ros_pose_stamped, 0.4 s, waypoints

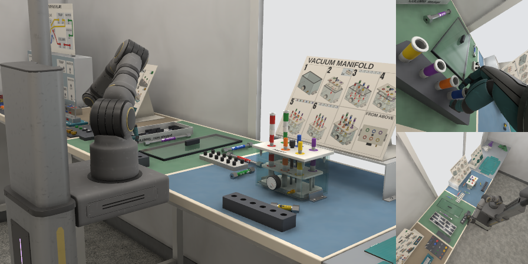R 332 361 62, -2 -25 -97, 96 -26 5, 17, tips 13 18 104, 13 60 105, 6 36 62. Base. Camera -653 -1241 553, 61 76 -23, 78 -63 0
pose: {position: {x: 0.3324, y: 0.3611, z: 0.0618}, orientation: {x: 0.791, y: 0.599, z: -0.083, w: 0.094}}
gripper: {position: 0.0170}
thumb: {thumb_x: 0.0127, thumb_y: 0.0184, thumb_z: 0.1043}
index: {index_x: 0.0132, index_y: 0.0596, index_z: 0.1052}
middle: {middle_x: 0.0055, middle_y: 0.0364, middle_z: 0.0620}
base: {forward: 0.0000, left: 0.0000, turn_left: 0.000}

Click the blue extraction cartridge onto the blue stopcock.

pose: {position: {x: 0.3323, y: 0.3613, z: 0.0618}, orientation: {x: 0.791, y: 0.599, z: -0.083, w: 0.093}}
gripper: {position: 0.0083}
thumb: {thumb_x: 0.0128, thumb_y: 0.0246, thumb_z: 0.1043}
index: {index_x: 0.0125, index_y: 0.0531, index_z: 0.1053}
middle: {middle_x: 0.0055, middle_y: 0.0364, middle_z: 0.0622}
